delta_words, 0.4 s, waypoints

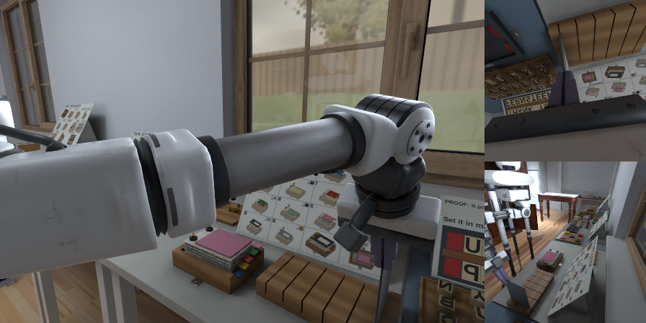R 212 227 350, 26 91 34, -79 0 62, 2. Base. Camera 392, 0 21 98, 100 1 0

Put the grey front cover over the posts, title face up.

R up 24 tipaway 0 close 2 B500500500
